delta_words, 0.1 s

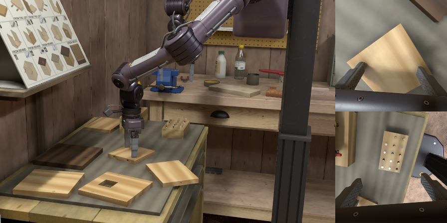R 43 347 1819, 0 100 0, 100 0 6, 110. L -118 555 1542, -1 100 0, -30 0 95, 97. Base. Camera 595, 1 26 97, 100 -2 0

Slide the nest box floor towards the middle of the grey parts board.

R left 2 near 2 tipaway 0 L up 8 near 5 tipaway 0 open 1 B500500501
